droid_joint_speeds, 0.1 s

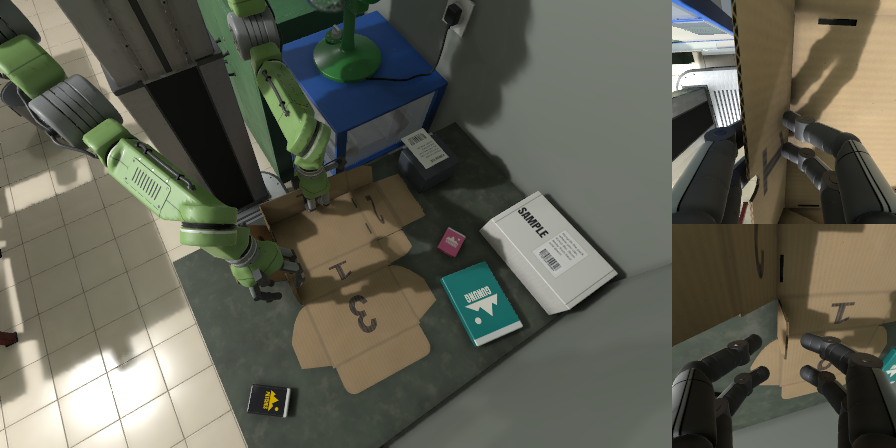R joints -20 -19 64 47 33 -86 -42, 521 1 102, 27 24 -93, 2 97 26, 37, tips 19 -28 147, 18 24 147, -18 24 147, -18 -24 147. L joints -6 -28 27 94 37 -113 -142, 342 170 23, 1 -1 -100, 100 -8 1, 0, tips 18 4 145, 18 -9 146, -18 -10 146, -18 4 145. Torso joints 827. Base. Camera 726 -10 799, -35 23 -91, 51 86 2

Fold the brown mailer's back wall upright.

[-0.05, 0.13, -0.24, -0.11, -0.15, 0.27, -0.08, 0.77, 0.000, 0.061, -0.020, 0.000, -0.093, -0.033, 0.000, -0.092, -0.030, 0.000, 0.091, -0.033, 0.00, 0.00, 0.00, 0.00, 0.00, 0.00, 0.00, 1.00, 0.000, 0.000, 0.000, 0.000, 0.000, 0.000, 0.000, 0.000, 0.000, 0.000, 0.000, 0.000, 0.000, 0.000, 0.000, 0.00]
